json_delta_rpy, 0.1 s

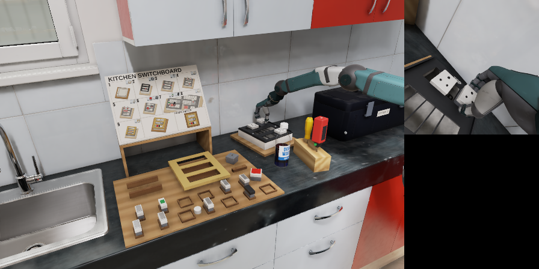R 826 -219 87, 2 -2 -100, 96 -28 3, 40, tips 16 18 124, 21 73 125, 4 73 125. Base. Camera 130 999 652, 63 -66 -42, -74 -67 -6

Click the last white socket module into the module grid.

{"arm": {"position": {"x": 0.0, "y": -0.3, "z": -2.1}, "grip": 0.26, "thumb": {"thumb_x": -0.1, "thumb_y": 1.7, "thumb_z": -0.6}, "index": {"index_x": 0.1, "index_y": -1.0, "index_z": -0.4}, "middle": {"middle_x": 0.3, "middle_y": -1.5, "middle_z": -0.9}}}
